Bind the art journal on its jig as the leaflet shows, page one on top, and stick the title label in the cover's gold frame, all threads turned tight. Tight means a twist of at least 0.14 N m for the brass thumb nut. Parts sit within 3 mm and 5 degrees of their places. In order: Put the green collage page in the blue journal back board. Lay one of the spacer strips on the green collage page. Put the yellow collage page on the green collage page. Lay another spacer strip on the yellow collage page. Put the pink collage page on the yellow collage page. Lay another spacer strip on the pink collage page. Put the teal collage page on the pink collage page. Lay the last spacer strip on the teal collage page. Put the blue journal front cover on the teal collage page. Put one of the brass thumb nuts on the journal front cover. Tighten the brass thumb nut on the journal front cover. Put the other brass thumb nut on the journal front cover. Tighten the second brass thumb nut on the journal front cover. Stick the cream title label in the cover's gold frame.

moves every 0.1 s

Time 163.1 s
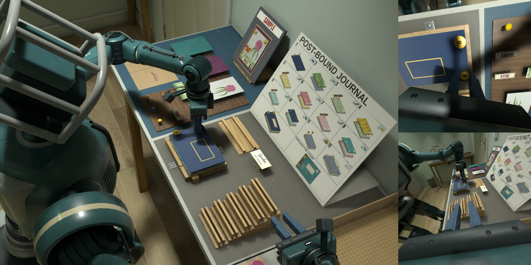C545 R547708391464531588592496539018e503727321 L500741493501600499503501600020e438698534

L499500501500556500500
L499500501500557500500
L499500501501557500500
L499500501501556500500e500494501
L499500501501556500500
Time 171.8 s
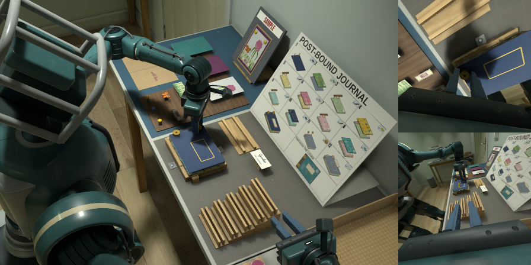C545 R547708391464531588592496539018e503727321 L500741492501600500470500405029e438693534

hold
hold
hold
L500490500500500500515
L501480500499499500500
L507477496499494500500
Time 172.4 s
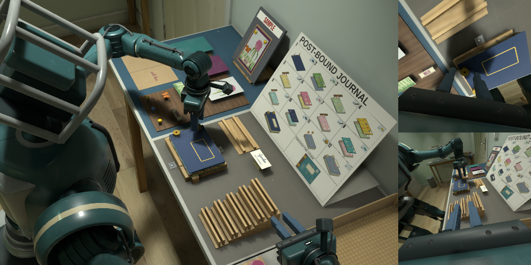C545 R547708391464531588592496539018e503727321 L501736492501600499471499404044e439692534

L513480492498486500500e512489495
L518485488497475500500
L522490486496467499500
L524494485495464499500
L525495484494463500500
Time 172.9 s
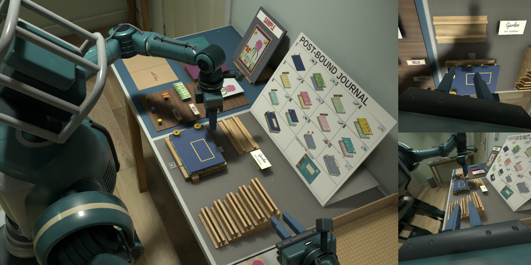C545 R547708391464531588592496539018e503727321 L512730486503600492523492403044e447689530

L526497484494462501500
L526499484494463502500
L526500483494462502500e518498486
L526501484494463502500
L527501484494462503500
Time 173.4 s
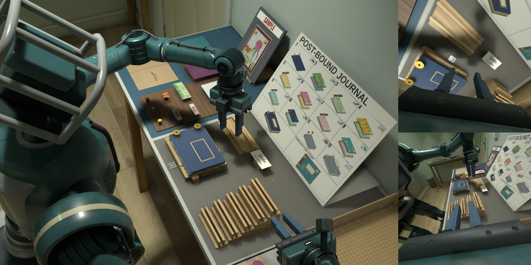C545 R547708391464531588592496539018e503727321 L526729477507598484580485442044e457689522

L526503484493463504500
L525504484493463504500
L525505484492464505500
L525506484492463505500
L524508485492465506500
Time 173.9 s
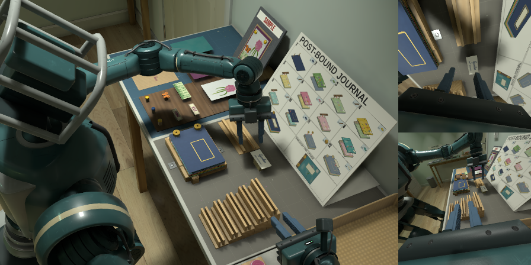C545 R547708391464531588592496539018e503727321 L539732468510596476599491507044e466692513

L520510487493470506500e510503485
L517512489494475505500
L513512492496483503500
L509511495498491501500
L504506498
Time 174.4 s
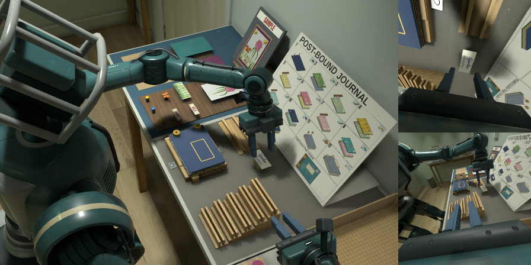C545 R547708391464531588592496539018e503727321 L546738464512595471592500540044e470694506

L501502499500499500500
hold
hold
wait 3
L500507501500500500496
L499513501
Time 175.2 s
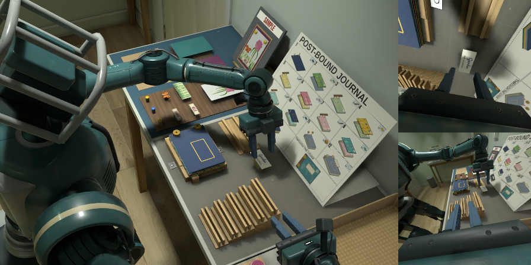C545 R547708391464531588592496539018e503727321 L547739464512595471592500540040e470695506

L499515501500499500500
L500512501
L500511500
L500508500
L500504500
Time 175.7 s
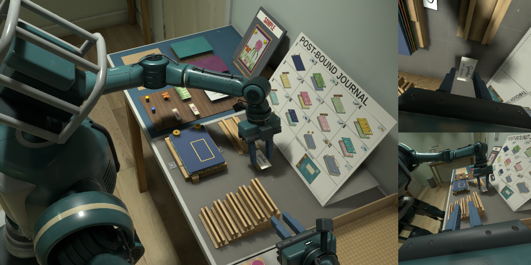C545 R547708391464531588592496539018e503727321 L546745464513595471591500541040e470698506

hold
hold
hold
L500500500500500500489
hold
hold
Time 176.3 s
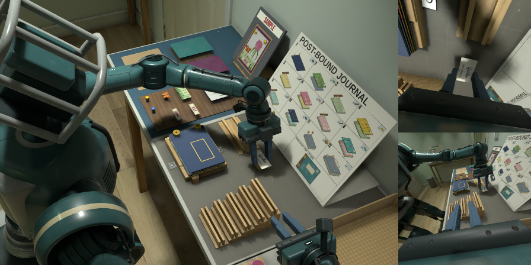C545 R547708391464531588592496539018e503727321 L546746464513595472591500541034e470698506

hold
hold
L500500500500500500497
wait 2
L499487500
L496475501
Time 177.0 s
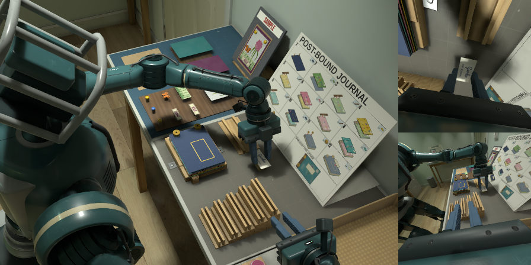C545 R547708391464531588592496539018e503727321 L546744464513595472591500541032e470698506

L483472502
L467479504e482493527
L455488506e473498534
L450497507e468504534
L447502507499501501500e465506532
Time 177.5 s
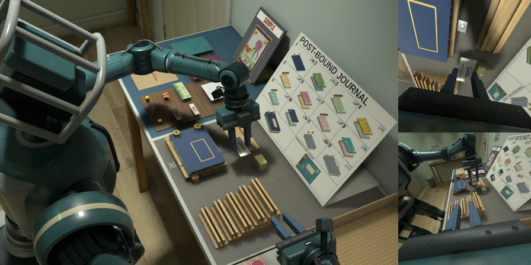C545 R547708391464531588592496539018e503727321 L528734467514595472591499541032e458696520

L448502506
L451502506
L458503505
L472507503
L486511501
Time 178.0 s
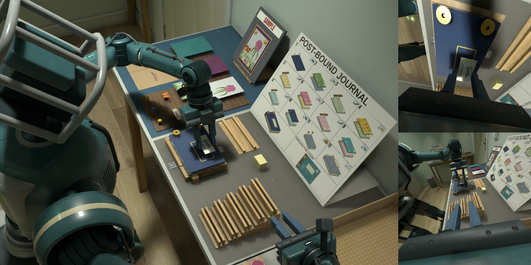C545 R547708391464531588592496539018e503727321 L507735469513595472591499540032e442698532

L495509500
hold
L500500500
hold
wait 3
L500503500
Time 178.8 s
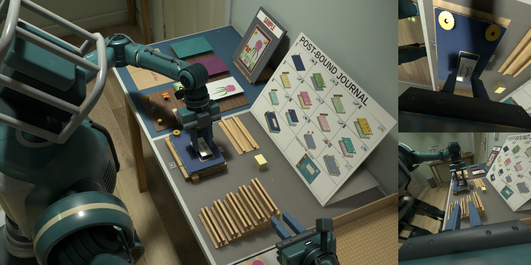C545 R547708391464531588592496539018e503727321 L505738469512595471592500540032e441699532

L499506501499500499500
L499507501
L500506501
hold
L500501500
